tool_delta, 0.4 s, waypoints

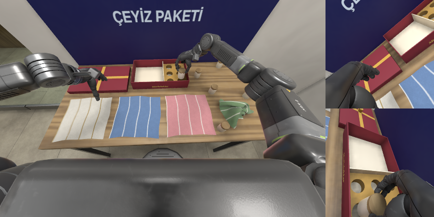R 125 486 556, 0 100 -1, -84 1 55, 38, tips 15 19 124, 24 72 125, 6 72 126, -10 43 56, -22 42 51. L -291 402 336, 0 100 0, 0 0 -100, 96, tips 15 12 123, 21 -106 124, 4 -106 125, -13 -107 122, -28 -104 102. Base. Head 0 60. Camera 614, 0 87 49, 100 0 0

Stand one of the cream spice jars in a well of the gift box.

R499500525499499501485t501517496i499491498m500491498r500499501l501499501 L500500500500500500500 B500500500
